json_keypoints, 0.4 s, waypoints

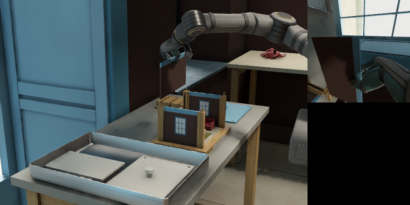R 600 -45 278, 2 -69 -73, 100 1 2, 2, tips 13 31 104, 18 46 105, 4 45 106. Base. Camera 105 1272 538, 38 -88 -28, -92 -40 0
{"arm": {"points": [597.7, 37.4, 364.8, 589.0, -45.2, 277.4, 610.7, -45.1, 277.9], "thumb": [13.2, 31.1, 104.0], "index": [17.9, 45.6, 105.2], "middle": [3.6, 45.2, 105.5]}, "base": [0.0, 0.0, 0.000]}

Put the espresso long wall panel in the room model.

{"arm": {"points": [596.7, 36.8, 358.6, 588.2, -45.5, 271.2, 608.2, -45.5, 271.5], "thumb": [13.6, 41.0, 100.8], "index": [17.1, 39.6, 102.8], "middle": [3.9, 41.5, 103.6]}, "base": [0.1, -0.1, 0.000]}
